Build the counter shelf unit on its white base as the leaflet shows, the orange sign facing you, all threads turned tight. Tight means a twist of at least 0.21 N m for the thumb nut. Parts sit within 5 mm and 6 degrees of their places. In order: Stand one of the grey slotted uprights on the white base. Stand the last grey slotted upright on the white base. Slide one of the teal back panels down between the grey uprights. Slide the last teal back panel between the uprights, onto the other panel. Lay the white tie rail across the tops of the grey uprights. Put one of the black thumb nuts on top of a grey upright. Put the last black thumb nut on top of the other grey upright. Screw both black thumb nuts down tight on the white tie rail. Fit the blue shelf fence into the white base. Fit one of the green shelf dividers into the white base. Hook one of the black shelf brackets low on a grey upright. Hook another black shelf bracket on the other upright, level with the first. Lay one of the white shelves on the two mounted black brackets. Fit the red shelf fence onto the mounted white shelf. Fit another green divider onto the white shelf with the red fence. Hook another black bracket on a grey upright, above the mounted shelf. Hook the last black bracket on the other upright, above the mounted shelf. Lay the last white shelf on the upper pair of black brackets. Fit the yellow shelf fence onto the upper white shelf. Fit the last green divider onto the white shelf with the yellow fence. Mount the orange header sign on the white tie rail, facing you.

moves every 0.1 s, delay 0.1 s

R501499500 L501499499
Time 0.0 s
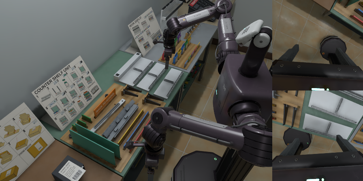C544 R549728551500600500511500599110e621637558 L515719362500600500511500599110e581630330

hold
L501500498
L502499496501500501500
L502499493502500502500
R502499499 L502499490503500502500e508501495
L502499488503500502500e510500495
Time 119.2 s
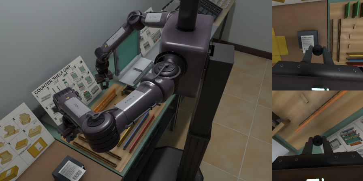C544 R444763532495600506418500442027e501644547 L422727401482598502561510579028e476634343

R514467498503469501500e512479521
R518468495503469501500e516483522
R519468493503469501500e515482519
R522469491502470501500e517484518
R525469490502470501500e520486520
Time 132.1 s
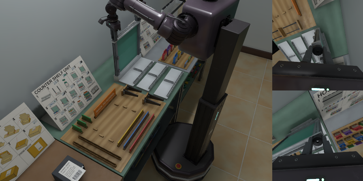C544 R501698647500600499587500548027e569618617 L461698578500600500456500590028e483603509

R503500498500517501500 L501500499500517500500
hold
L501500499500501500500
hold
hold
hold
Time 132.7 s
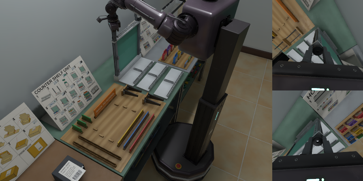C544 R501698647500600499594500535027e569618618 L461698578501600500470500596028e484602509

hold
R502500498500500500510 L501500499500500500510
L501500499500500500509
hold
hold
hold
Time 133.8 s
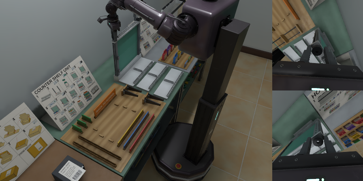C544 R501698647500600500581500559037e570616617 L461698578500600500445500584037e483603509

R503499498500446500500 L501499499500446500500
R502499498500443500500 L501499499500443500500
R503499499500443500500 L501499499500443500500
R503499498500443500500 L501499499500443501500e500506504
R503499498501443501500e497500497 L502499499500443501500e502500505
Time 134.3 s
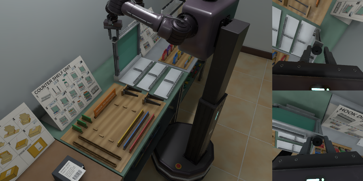C544 R501698647500600499498501600037e570612616 L461698578500600500400500504037e480609508

R503499499501443501500e496506498 L502499499500443500500e501502505
R503500499500444500500e494506497 L502499499500443500500e502501505
R502500499500443500500e494506496 L501500499500443500500e502500506
R502500499500443500500e495505497 L501499500500443500500e502502505
R503500498501443500500e495505497 L501499499500443501500e501502505
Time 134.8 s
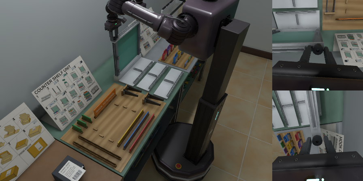C544 R501698647500600499410500544037e570611616 L461698578500600500450500413037e480608508

R502499498501443500500e495504497 L502499499500443501500e501504504
R503500499500443500500e495505496 L502499499500443500500e501502505
R503500499500443500500e495505496 L502500499500442500500e501503505
R502499499500443500500e495505497 L501499499500443500500e502502505
R502499499500443500500e495505497 L501500499500443500500e502502505
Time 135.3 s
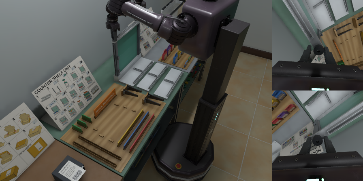C544 R501698647500600500419500441037e570611616 L461698578500600500554500416037e480609507

R502500498500443500500e495505497 L501499499500443500500e501503505
R503500498500443500500e495504497 L502499499500443500500e502502505
R503499498500443500500e495505497 L502499499500443500500e502501505
R502499499500443500500e495505497 L502499499500443500500e502502505
R502500499500443500500e495505497 L502500499500443500500e502501505
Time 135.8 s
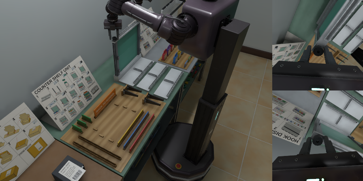C544 R501698647500600500526500403037e570611616 L461697578500600500598500520037e480609507

R502500499500450500500e496505497 L501500499500449500500
R503500499500461500500e495506497 L501499499500461500500
R503499499500475500463 L501499498500475500463
R502499498500490500500
R502499498500498500500 L502499499500498500500
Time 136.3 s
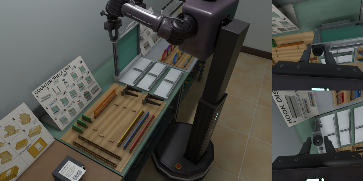C544 R501698647500600500577500436037e570610616 L461698578500600500568500573036e479610507

hold
R503500499
hold
R503500499500506500500 L502500499500506500500
R503500499500517500500 L501500499500517500500e504495506
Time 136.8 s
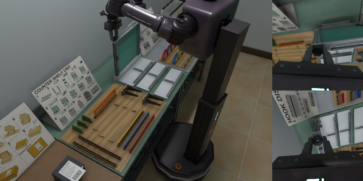C544 R501698647500600500575500434029e570611616 L461698578500600500570500571029e479610507

R502500499500532500500 L501500499500531500500
R502500499500545500500 L501500499500544500500
R502500499500552500500 L501500499500551500500
R503500499500554500500 L501500499500553500500e508489508
R503500498500554500500e497506498 L501500498500554500500
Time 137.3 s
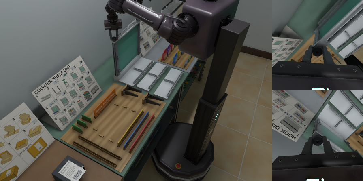C544 R501698647500600500512500401029e569615617 L461698578500600500600500508029e481606508

R503500498500554500500e496501497 L501500498500554501500e504497506
R503500499500554500500e495503496 L501500498500553501500e500504505
R502500499500555500500e495504496 L500500498499554500500e501505506
R502500499500555500500e497503497 L500500498499554500500
R503500499500555501500 L500500498500554501500e501503505
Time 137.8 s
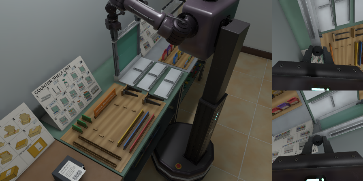C544 R501698647500600500420500440029e569615617 L461698578501600500558500418029e483603509

R503500499500555501500e496506497 L501500499500554501500e499506504
R502500499499554501500e495503496 L500500499500553501500e501504506
R501500498500554500500e495503496 L500500499500553501500e501503506
R501500498500554500500e495503496 L501500499500554500500e501503505
R502500499500555501500e496503497 L501500499500554500500e502501506
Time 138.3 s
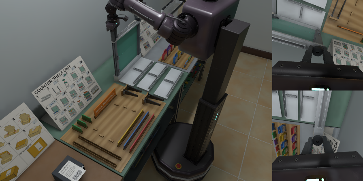C544 R501698647500600500412500548029e569615617 L461698578500600500451500413029e482603508

R502500499500555501500e497504497 L501500499500554501500e501502506
R502500499500554501500e495505497 L501500499500554501500
R502500499500554500500e496504497 L501500499500554500500e502502506
R502500499500555500500e496504497 L501500499500554501500e500506507
R502500498500555500500e496503497 L501500500500554501500e501503506
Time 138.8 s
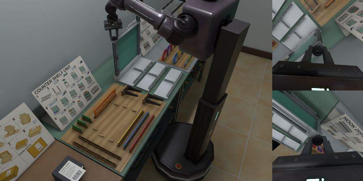C544 R501698647500600500486500599029e569616617 L461698578501600500401501487029e483603508

R502500499500554500500e496504497 L501500500500554501500e502502507
R502500499500554501500e496504497 L501500500500554501500e501504506
R502500499500555501500e497504498 L501500499500553501500
R502500499500555500500 L501500499500554501500
R502500499500548500500 L501500499500548501500
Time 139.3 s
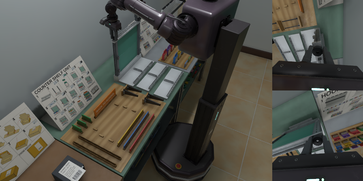C544 R501698647500600500585500553029e569617617 L461698578500600500446500584029e484601509

R503500498500537501500 L501500499500537500500
R503500498500524501500 L501500499500523500500
R502500499500510500500 L501500499500510501500
R502500499500502500500
hold
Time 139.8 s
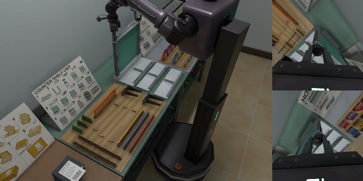C544 R501698647500600500598500518029e568619617 L461698578500600500481500598029e486599510

R503500498 L501500499
hold
hold
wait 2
R503500497
R504500497
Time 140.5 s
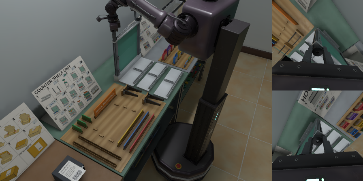C544 R501698647500600500598500518029e569619617 L461698578500600500481500598029e486599510

hold
hold
hold
R503500498500500500510 L501500499500500500510
R503500498500500500508 L501500499500500500508
hold
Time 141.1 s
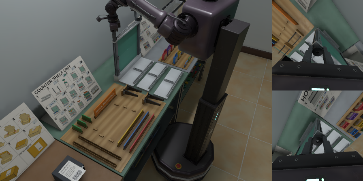C544 R501698647500600500598500518029e569619618 L461698578500600500481500598029e486599510

hold
hold
hold
R503499498500498500500 L501499499500498500500
R503499498500488500500 L501499499500488500500
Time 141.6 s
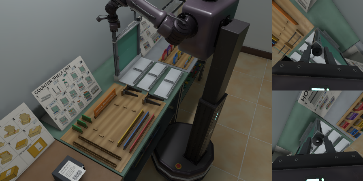C544 R501698647500600500598500518037e570619618 L461698578500600500481500598037e486599510

R503500498500475500500 L501499499500475500500
R503500498500460500500e498494496 L501499499500460500500
R502499498500449501500 L501499499500449500500
R503499498500445501500 L502500499500444501500
R503499498501443500500 L502499499500443501500
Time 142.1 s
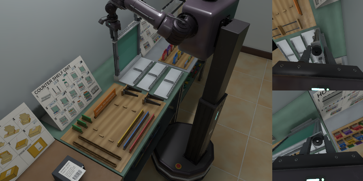C544 R501698647500600499565501576037e571614618 L461698578500600500423500564037e482604509

R503499499501443500500 L502499499500443500500
R502499498500443500500 L501500498500443500500
R503500498500443500500e495499495 L501500499500443500500e499508504
R503500499500443500500e495504497 L501499499500443500500e502501505
R503500500500443500500e496505497 L502499499500443501500
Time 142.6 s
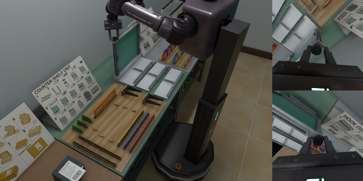C544 R501698647500600500473500596037e571610617 L461698578500600500404500472037e480609508

R503500499501443500500e495505497 L502499500500443501500e502502506
R502499498501444500500e495505497 L502500499500443500500e502501505
R502499499500444500500e495505497 L502499499500443500500e502501505
R502500499500443500500e495505497 L502500498500443500500e502500505
R502500499500443500500e495505497 L501499499500443500500e502502505
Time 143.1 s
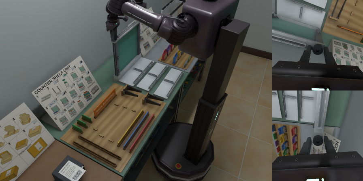C544 R501698647500600500401500510037e571611617 L461698578500600500492500400037e480609508

R503500499500443500500e495505497 L501499499500442500500e502502505
R503499499500443500500e495505497 L501499499500443500500e501503505
R502499499500442500500e495504497 L502499499500443501500e502503506
R502500499500443501500e495504497 L502500499500443500500e502502505
R502499498500443500500e496504497 L502499499500443500500e502502505
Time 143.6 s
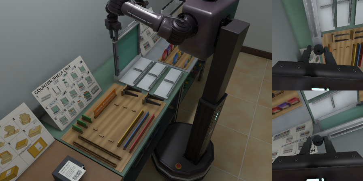C544 R501698647500600500437500422037e571611616 L461698578500600500579500438037e480609507

R502499498501443500500e495505497 L501499499500443500500e502502506
R502499499501443500500e495505497 L501499499500443500500e501504505
R503500499500445500500e495506497 L501499499500445500500e501502505
R503500499500455500500 L502500499500455500500
R503500499500468500463e495506497 L502499499500468500463e501502505
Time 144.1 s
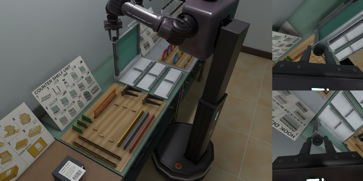C544 R501698647500600500538500408037e571611617 L461698578500600500592500540037e480609507

R502499499500483500500 L501499498500483500500
L501499499
L502500499500499500500
hold
hold
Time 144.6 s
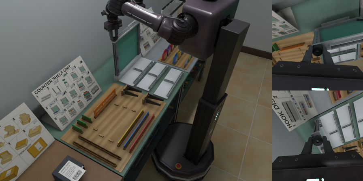C544 R501698647500600500564500423029e571611617 L461698578500600500575500566028e480609507

R503500498500502500500 L501500499500502500500
R503500498500512500500 L501500499500512500500
R502500499500525500500 L501500499500526500500
R502500499500540500500 L501500499500541500500e506492507
R502500498500551500500 L501500499500552500500
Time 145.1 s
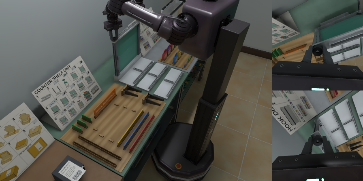C544 R501698647500600500549500413029e570612617 L461698578500600500587500550028e480608508

R503500498500556500500 L501500499500556500500
R503500499499557500500e496505497 L501500498500557500500
R503500499499557500500 L501500498500558500500e503499506
R503500498500557500500e495504496 L501500498500558501500e500504505
R503500498500558500500e496502497 L500500498500557501500e500504505
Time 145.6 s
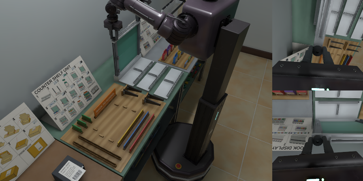C544 R501698647500600500449500414029e570616618 L461698578500600500586500449028e483603509

R503500498500558500500e495503496 L500500499500558500500e501504505
R503500499500557500500e495504496 L501500499500558500500e501504505
R503500499500557500500e495504496 L501500499500558501500e501502505
R502500498500557500500e495504496 L501500499500558501500e501502505
R502500498500557500500e495504496 L501500499500557500500e501503505
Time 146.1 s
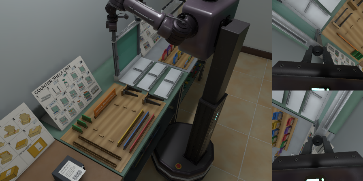C544 R501698647500600500400500506029e570615618 L461698578500600500494500400028e482604509

R502500498499557500500e495504496 L501500499500558500500e502502506
R503500499499557500500e495504496 L501500499500558500500e501503506
R503500499500557500500e495504496 L501500499500558500500e502502507
R503500498500558500500e495504497 L501500499499558500500e503502508
R503500498500558500500e495504496 L502500499499558500500e502503507
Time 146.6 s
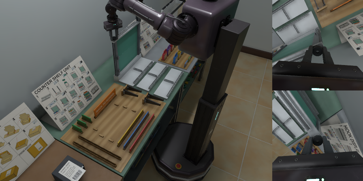C544 R501698647500600500469500595029e570615618 L461698578500600500404500471028e483603509

R503500499500557500500e495504496 L502500499500557501500e500504505
R502500498500557500500e494504496 L501500499500558501500e501504505
R502500498500557500500e494504495 L501500499500558500500
R502500498500557500500 L501500499500558500500e505496507
R503500499500556500500 L501500499500556500500
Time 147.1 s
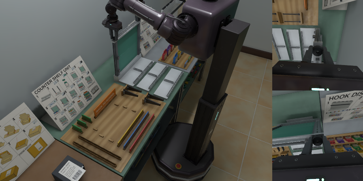C544 R501698647500600500562500579029e570615617 L461698578500600500423500564027e483603509

R503500499500546500500 L501500500500545500500
R503500499500532501500 L501500499500532500500
R503500498500517501500 L502500499500518500500
R503500498500506500500
hold
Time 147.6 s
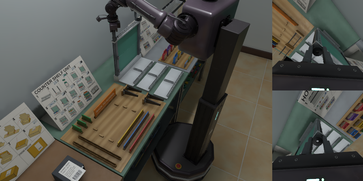C544 R501698647500600500599500517029e570619618 L461698578500600500487500599027e485599510

hold
R503500498500500500510 L501500499500500500510
R503500498500500500508
hold
hold
hold
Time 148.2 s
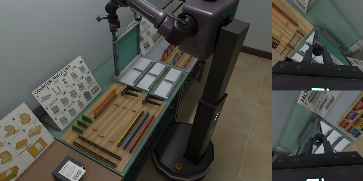C544 R501698647500600500599500516031e569619618 L461698578500600500487500599027e485599510

hold
R503499498500498500500 L501499499500498500500
R503499498500488500500 L502499499500488500500
R503499498500475500500e497497496 L502499499500475500500
R503499498500460501500 L501499498500460501500
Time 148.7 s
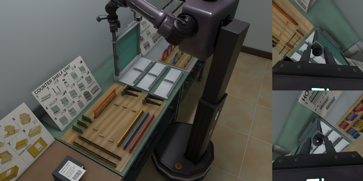C544 R501698647500600500597500524037e569619618 L461698578500600500479500598037e485600510

R503499499500448500500 L501499499500448500500
R503500498500444500500 L501500499500444500500
R502500498500443500500e498490494 L501500499500443500500
R503499499501443500500 L501499498500443500500
R503499498501444500500e495496494 L502499498500443501500
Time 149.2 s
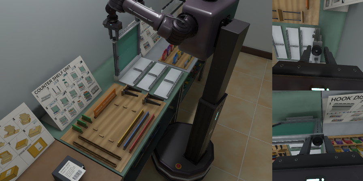C544 R501698647500600500527500596037e571611617 L461698578500600500405500530037e481608508

R503499499500444500500e495502496 L502499499500443501500e500507504
R503500499500443500500e495505496 L502500500500443500500e501502505
R502500499500443500500e495505497 L501499500500443500500e502501506
R502500499500443500500e495505497 L502499499500443500500e502501505
R502500499500443500500e495505497 L502499499500443500500e502502504
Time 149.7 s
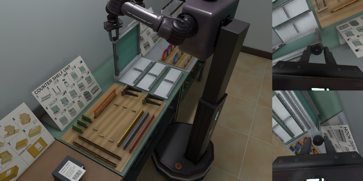C544 R501698647500600500435500576037e571611617 L461698578500600500422500438037e480609508

R503499499500443500500e495505497 L501499499500443500500e502502505
R503499499501443500500e495505497 L501500499500443500500e501503505
R502499499501443500500e495505497 L502500499500443501500e502502506
R502500499500443500500e495505497 L502499499500443501500e502502505
R502500498500443500500e495504497 L501499499500443500500e502502505
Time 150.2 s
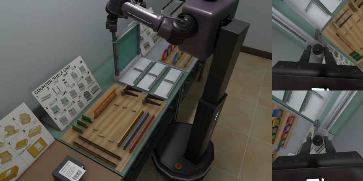C544 R501698647500600500402500478037e571611617 L461698578500600500519500402037e480609508

R503499499500443500500e496504497 L501499499500443500500e502501505
R503499499500443500500e495505497 L502499499500443500500e501502505
R502499499500443500500e495505497 L502499499500443500500e501503505
R502500499500443500500e495505497 L501500499500443500500e502502505
R502500499500443500500e495505497 L501500499500443500500e502503505
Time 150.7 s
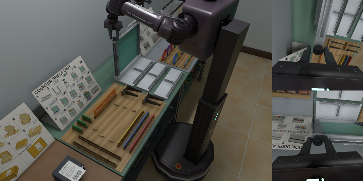C544 R501698647500600500475500403037e571611617 L461698578500600500596500472037e480609507

R503499498500445500500e495505497 L502499499500445500500e502501505
R503499498500455500500 L502499499500455500500
R503500499500468500463e495506497 L502499499500468500463
R502500499500483500500 L501500498500483500500
hold
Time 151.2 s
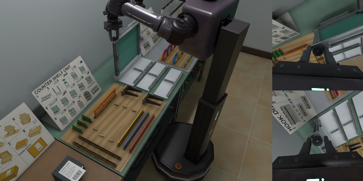C544 R501698647500600500560500420037e571611617 L461698578500600500582500557037e480610507

L501499499500499500500
hold
hold
R503499498500502500500 L502499499500503500500
R503499499500512500500 L502499499500513500500
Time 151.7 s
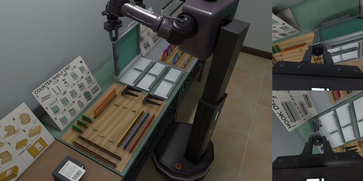C544 R501698647500600500564500423027e570611617 L461698578500600500579500562028e479610507

R503499499500525500500 L502499499500525500500e505493506
R503499498500540500500 L502499499500539500500
R503499498500551500500 L501499499500551500500
R503499499500556500500 L501499499500556500500
R503499499500557500500e494506496 L501499498500557500500
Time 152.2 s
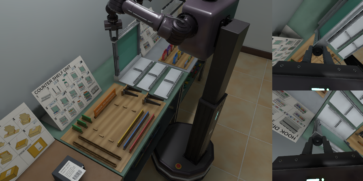C544 R501698647500600500501500400027e570616618 L461698578500600500600500497028e482606508

R503499498500557500500e495501496 L501499498500557500500e505495507
R503499498500557500500e495503496 L501499498500557500500e503500506
R503499498500557500500e494504495 L501499499500557500500e502503506
R503499498500557500500e494504495 L501499499500557501500e502502507
R503499498500557500500e494504496 L501499499500557501500e501503506
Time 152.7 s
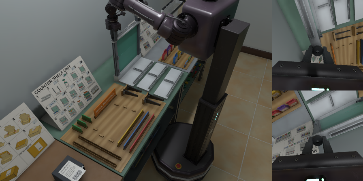C544 R501698647500600500417500444027e570615618 L461698578501600500553500415028e482604508

R503499498500557500500e494504496 L501499498500557501500e501503506
R503499498500558500500e494504495 L501499498500557500500e502502506
R503499498500557500500e494504495 L501499498499557500500e502503507
R503499498500557500500e494503495 L502499499499557501500e502503507
R503499498500557500500e494503496 L502499499500557501500e502502507
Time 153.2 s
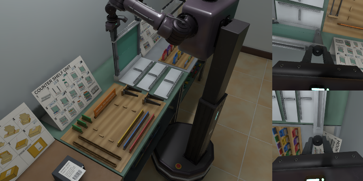C544 R501698647500600500418500557027e570615618 L461698578501600500441501419028e482604508

R503499498500557500500e494504496 L501499499500557501500e502502505
R503499498500558500500e494506496 L501499499500557501500e502503506
R503499498500557500500e494506496 L501499499500557501500e502503506
R503499499500557501500e495504496 L501499499500557501500e502501506
R503499499500557501500e495503496 L501499499500557501500e501502506
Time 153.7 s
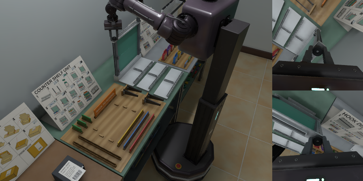C544 R501699647500600500501500600027e570616618 L461698578501600500400501504028e482604509

R502499498500557500500e494503496 L501499499500557501500e501503505
R502499498500557500500 L501499499500557500500
R502499498500555501500e494510497 L501499499500555500500
R503499499500545501500 L501499499500545500500
R503499499500533501500 L502499499500532500500
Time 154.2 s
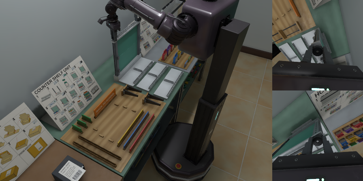C544 R501699647500600500592500539027e570618618 L461698578500600500464500593028e484601510

R503499498500518501500 L502499499500517500500
L502499498500506500500
L501499498
hold
hold
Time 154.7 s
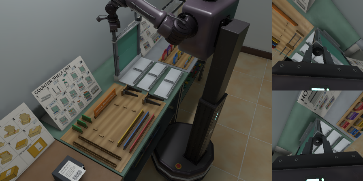C544 R501699647500600500599500517027e570619618 L461699578500600500486500599028e485599510

hold
R502499499 L502498499
R502498499 L503498499
hold
hold
